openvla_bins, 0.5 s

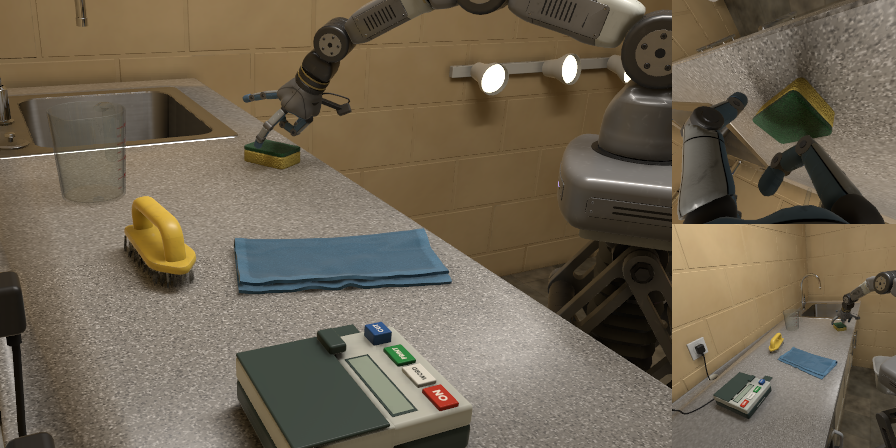R -111 -169 1390, -48 66 57, -53 30 -79, 103, tips 0 -58 123, -17 0 79, 0 58 123, -96 0 109. Camera 428, 4 -93 -38

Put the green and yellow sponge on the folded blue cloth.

127 153 138 128 128 128 206 128 128 128 128 128 128 128 128 128 128 128 128
